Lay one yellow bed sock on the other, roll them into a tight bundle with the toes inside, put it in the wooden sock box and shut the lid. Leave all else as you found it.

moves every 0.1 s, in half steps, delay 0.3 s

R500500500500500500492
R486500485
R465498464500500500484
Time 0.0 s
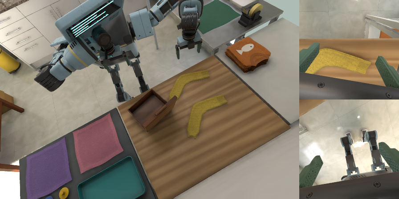C560 R423664396499600500402500478110e359623358 L525677413499600500597501523110e533622490

R443498443
R431498430500500500488e411512484
R425498428e400508490
R420498431500500500486e401508499
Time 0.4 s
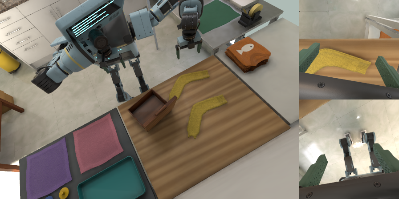C560 R418664391500600500402500478090e355624356 L525677413499600500597501523110e533622490

R415498440e400508506
R411498444499500502485e396506513
R407500449e397506522
R404500455499500502490
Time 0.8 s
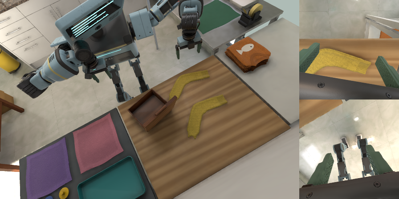C560 R399663374500600501402500478064e328628354 L525677413499600500597501523110e533622490

R409498461e407512531
R421500466e421500537
R449500477
R479500490
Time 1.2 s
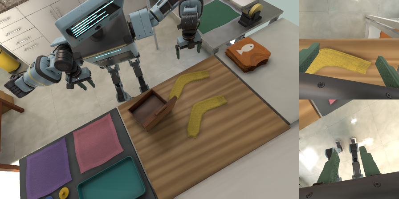C560 R381663366500600500402500478040e311630358 L525677413499600500597501523110e533622490

hold
hold
hold
R499494502e507504495 L500496500
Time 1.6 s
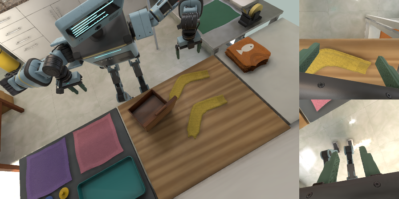C560 R372663362500600500402500478040e299630363 L525677413499600500597501523110e533622490

R500484500e509514489 L500486500e499484502
R502472501e513514485 L500472500e499470502
R502460501e517504486 L500458500e500462503
R500448500e519494487 L500450500498500499500e500460503
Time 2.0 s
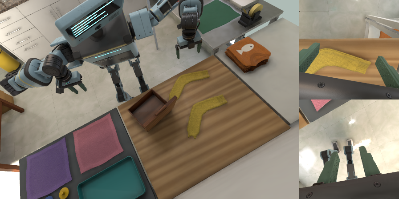C560 R372662362499600500402499478040e300631363 L525676413499600500597501523110e533622490

R500446500e518488492 L500448500e500460503
R500454500498500499500e512480495 L500454500e502462501
R500460500e504472501 L500458500e503464500
R500460500e502462504 L500458500e503466500
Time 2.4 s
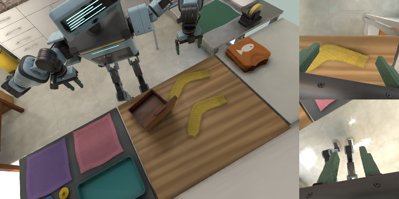C560 R372653362500600500402500478040e303631360 L525667413500600499597500523110e532614491

R500460500e502460504 L500460500e504468501
R502462501e500460506 L500462500e504466501
R502462501e499460507 L500462500e504466501
R500462500e499460507 L500462500e504466501
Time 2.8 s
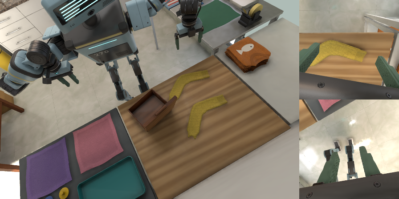C560 R372643362500600499402500478040e305625360 L525657413500600499597500523110e533606491

R498462499e499462507 L500462500e504468501
R500464500e501464508 L500464500e506470500
R500464500e501464508 L500466500e507472498
R500470500e499466510 L501470498e508472497
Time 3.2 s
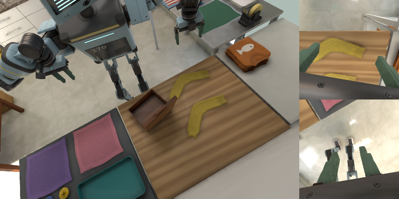C560 R372635362500600499402500478040e305617361 L525649413500600499597500523110e534599491

R501484498502500501500e497472510 L501482498e510476495
R500498497 L498496499502500501500
R500504497
hold
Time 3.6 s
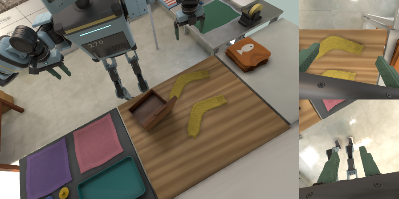C560 R372628362500600500402500478040e304608363 L525642413500600499597500523110e536592490

hold
hold
E497501
E479505
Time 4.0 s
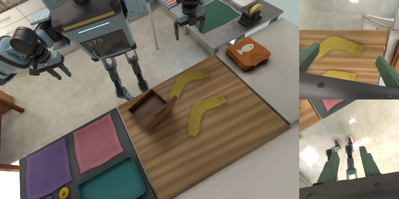C560 R372628362499600500402499478040e304608364 L525642413499600500597501523110e536592490

E450512
L500500500 E420519
E405523
E412522
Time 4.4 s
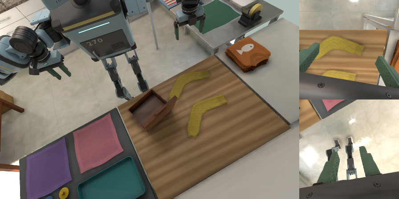C560 R372628362499600500402499478040e304608364 L525642413499600500597501523110e536591490

E439515
hold
hold
hold
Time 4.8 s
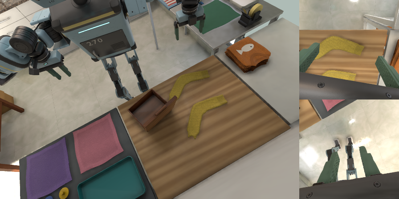C560 R372628362499600500402499478040e304608364 L525642413499600500597501523110e536592490

hold
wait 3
B501502501
B504505503
B508510505
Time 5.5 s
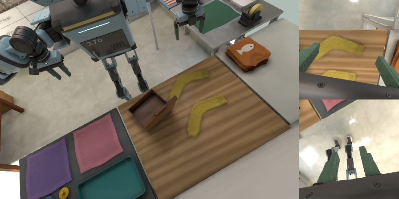C560 R372628362499600500402499478040e304608364 L525642413499600500597501523110e536592490

B511514508
B514519510
B517523513
B520526515
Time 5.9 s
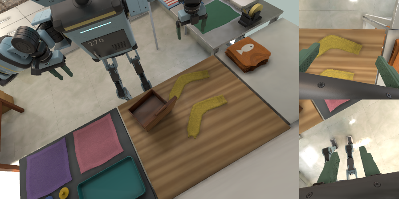C560 R376628360500600500403500477040e308607362 L529642413500600500597501524110e538591490

B522529516
B523532517
B525534519
B527536521
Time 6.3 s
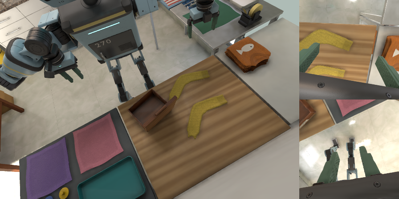C560 R393628354499600500404499473040e322608354 L542642414499600500596501528110e548591490

B528537521
B528539521
B528539521
B528538521
